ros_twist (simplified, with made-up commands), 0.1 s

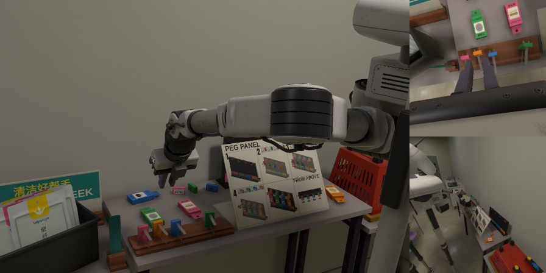R 659 257 200, 47 -14 -87, -28 -96 0, 18. Base. Camera -145 891 702, 68 -65 -34, -68 -73 4

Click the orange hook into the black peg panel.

twist: {linear: {x: -0.004, y: 0.011, z: -0.119}, angular: {x: 0.00, y: 0.00, z: 0.00}}
gripper: {position: 0.018}
cmd_vel: {linear: {x: 0.000, y: 0.000}, angular: {z: 0.00}}
